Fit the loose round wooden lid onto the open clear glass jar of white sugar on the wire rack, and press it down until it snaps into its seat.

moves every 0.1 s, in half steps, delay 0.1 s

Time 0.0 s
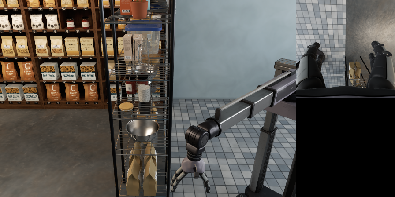C525 R541701457494600494400494499126t518426647i518574647m482574647r482426647e563640477

hold
R505500512501494496500t500506500i500494500m500494500r500506500
R513500533501486490500t500512500i500489500m500489500r500511500
R508500555501476490500t500511500i500489500m500489500r500511500
R494500572502470494500t500509499i500489499m500489499r500511499
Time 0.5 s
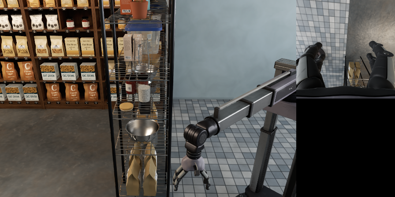C525 R543701464500600494401499489111t518437647i518564647m482564647r482436647e562640483

R485500583503466499500t500506500i500489500m500489500r500511500
R480500590502462501500t500505500i500489500m500489500r500511500
R482500593502462501500t500506500i500488500m500488500r500512500
R483500593502462501500t500507500i500489500m500489500r500511500
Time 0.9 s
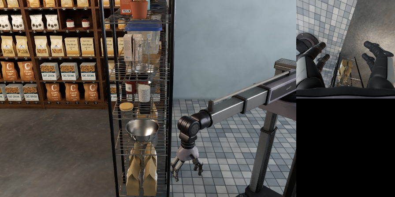C525 R539701483502600496407500462091t518444647i518551647m482551647r482449647e558640500

R487500595504462501500t500508500i500489500m500489500r500511500
R489500597504462501500t500508500i500488500m500488500r500512500
R491500598502462501500t500508500i500488500m500488500r500512500
R492500600501462503500t500509500i500488500m500488500r500512500
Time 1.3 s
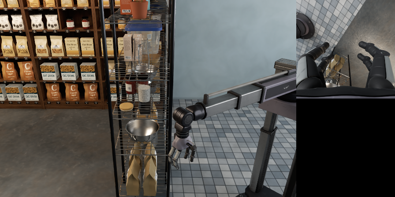C525 R536701504502600498422500437067t518454647i518537647m482537647r482463647e557640518

R495500603503462503500t500509500i500488500m500488500r500512500
R496500606503462503500t500511500i500488500m500488500r500512500
R498500608503462503500t500512500i500494500m500494500r500506500
R502500607503464503500t500512500i500494500m500494500r500506500
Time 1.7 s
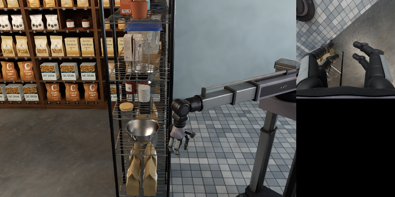C525 R535701527500600500443500418041t518467647i518524647m482524647r482476647e558640538

R506500609503464503500t500512500
R510500610503466503500t500505498i500490497m500490497r500510497
R515500607503470503500t500516495i500474490m500474490r500526490
R519500608503470505500t500502499i500497499m500497499r500503499
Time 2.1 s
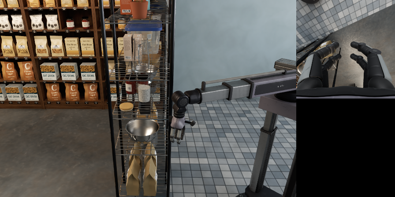C525 R537701552497600501466500406018t518479645i518513644m482513644r482487644e563640559

R522500605503474505500t500511497i500490496m500490496r500510496
R524500606502476507500t500495503i500515505m500514505r500486505
R528500599502480507500
R532498600502484507500i500512504
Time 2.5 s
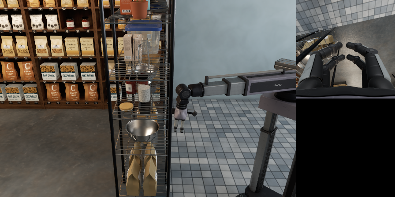C525 R542701575493600501484500401018t518481646i518516645m482516645r482484645e572640579

R533498596501488509500
R535498597503490509500
R538496592503494511500
R539496590502498513500
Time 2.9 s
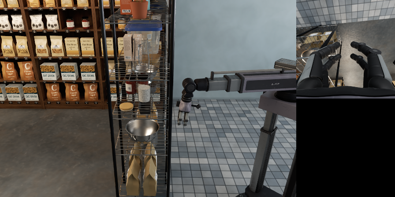C525 R550701596485599501491500400025t518479647i518521647m482521647r482479647e584640597

R537494589502500515500
R533492590503504518500
R529488589504508522500
R526484592504512526500
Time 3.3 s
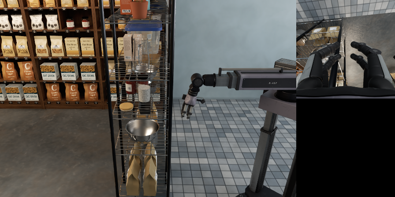C525 R557699616472596503489499401025t518479647i518521647m482521647r482479647e599640613

R516478591505514531500
R505472585506514533500
R493466577510512535500
R481462567510512535500
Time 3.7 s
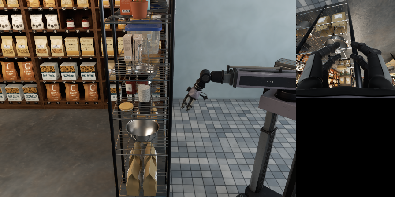C525 R557693635450586510480500402025t518479647i518521647m482521647r482479647e613640624

R469456558510510537500
R459450550509506538500
R456448541510504537500
R457448531510502535500
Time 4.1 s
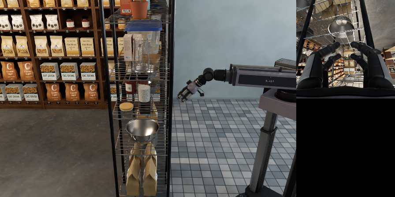C525 R549682646430569518475500403025t518479647i518521647m482521647r482479647e616640629

R460452521509500530500
R466460515507500523500
R474468511505498518500
R482478505502498513500
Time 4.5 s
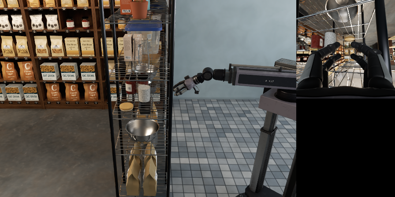C525 R541673650418554521475500403025t518479647i518521647m482521647r482479647e615640631

R489486503501500509500
R494492500
hold
hold
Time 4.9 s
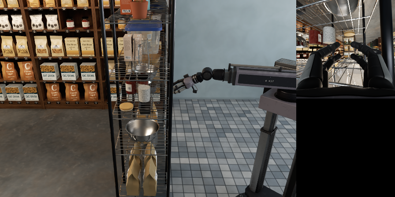C525 R539671650416550521475500403025t518479647i518521647m482521647r482479647e615640631

hold
R500504500
R500514500e502516501
R500530500e502530501
R500544500e500540500
R500556500e497546501
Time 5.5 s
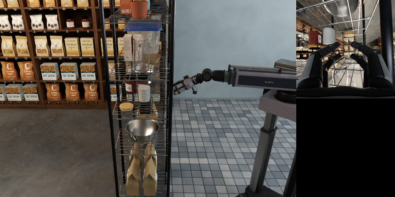C525 R539675650416550521475500403025t518479647i518521647m482521647r482479647e615645631

R500556500e497544501
R500552500e497544501
R500550500e500542500
R500550500e500544500
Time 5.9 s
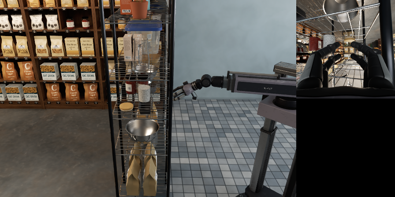C525 R539686650417552521475500403025t518479647i518521647m482521647r482479647e614656631

R500548500e500542500
R500548500e500544500
R500546500e502544501
R500538500e504544499
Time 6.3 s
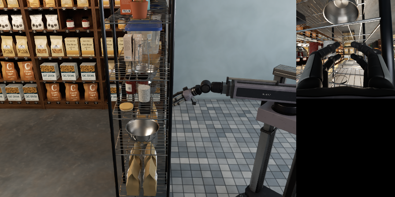C525 R539696650417552521475500403025t518479647i518521647m482521647r482479647e614666631

R500526500e504532499
hold
hold
R480496504
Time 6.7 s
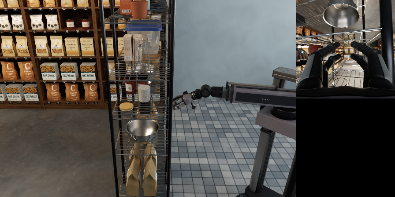C525 R539701650416550521475500403025t518479647i518521647m482521647r482479647e615670631

R455498509502498501500
R433498513501498503500
R417496516
R404494518
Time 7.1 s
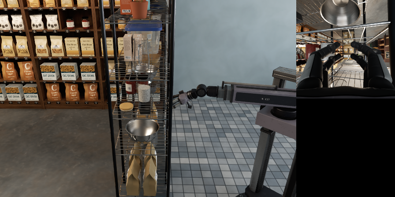C525 R528700652416549521476500403025t518479647i518521647m482521647r482479647e602670634

R393494521501500503500
R391494520501500504500
R391496520501498504500
R391496520
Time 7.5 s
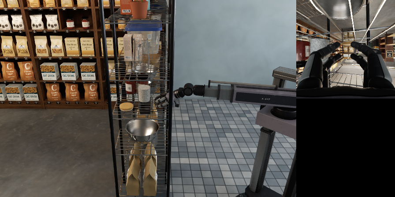C525 R505699656414547521476500403025t518479647i518521647m482521647r482479647e579670638

R391494520501500503500
R392494519501500503500
R396496518501498503500
R409496516
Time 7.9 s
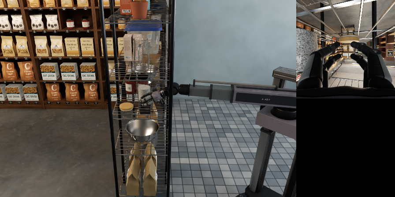C525 R481698661414546521477500403025t518479647i518521647m482521647r482479647e556670643

R425498512499500502500
R446498506
R465498504
R482498503
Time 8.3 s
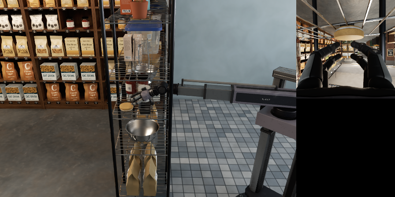C525 R466698663413545520477500403025t518479647i518521647m482521647r482479647e543670645

R491500501
hold
hold
hold
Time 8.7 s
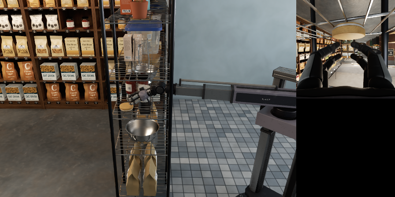C525 R464697663413545520477500403025t518479647i518521647m482521647r482479647e542670645

R484500503
R467502504500498500500
R450506507499498497500
R441506509
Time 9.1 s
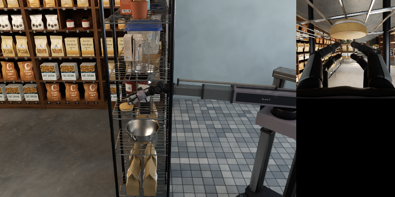C525 R458698664413546519478500402025t518479647i518521647m482521647r482479647e535670647

R434506509499500496500
R432508508
R441508507499500496500
R454508507499500496500
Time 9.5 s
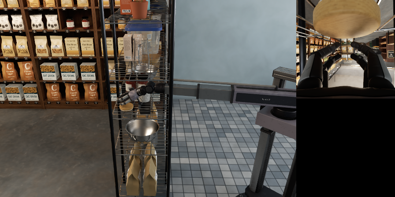C525 R444700666415549519478500402025t518479647i518521647m482521647r482479647e520670649

R469508505499500496500
R480510504499500496500
R491516501499500491500
R497520501497500489500
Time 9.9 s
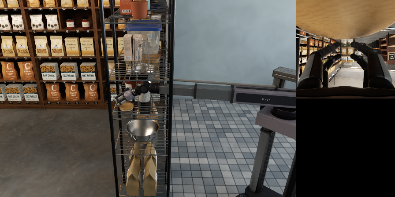C525 R439702667417553519478500402025t518479647i518521647m482521647r482479647e514670650

R500514500
hold
R502502501
hold
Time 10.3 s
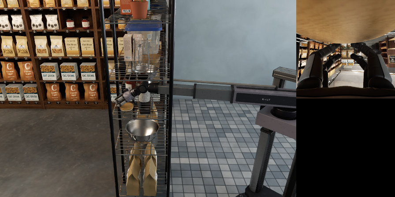C525 R439704667419556518478500402025t518479647i518521647m482521647r482479647e513670650

hold
R507498498
R516500497
R527500494
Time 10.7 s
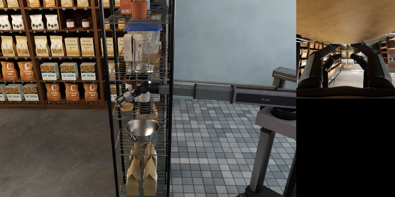C525 R441704667419555518478500402025t518479647i518521647m482521647r482479647e515670650

R536500492
R549500490
R559500487
R563500486
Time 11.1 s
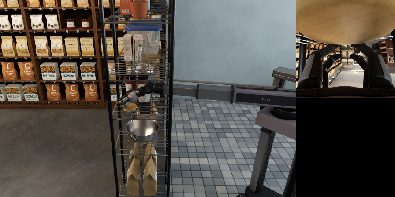C525 R451704664419555518478500402026t518479647i518521647m482521647r482479647e525670648

R563500486
R563500486
R563500486
R562500488
